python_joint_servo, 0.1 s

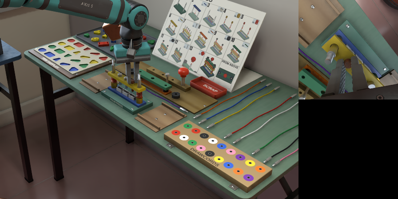R joints 0 5 109 0 66 -63, 677 3 92, -1 -1 -100, -90 44 0, 12. Base. Camera -114 -1031 811, 55 65 -52, 77 -64 1
arm.servo_j([-0.008, 0.086, 1.908, -0.007, 1.152, -1.102])
arm.gripper.move(0.012)
base.move(0.000, 0.000, 0.000)

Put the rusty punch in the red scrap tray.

arm.servo_j([-0.008, 0.080, 1.904, -0.004, 1.153, -0.466])
arm.gripper.move(0.007)
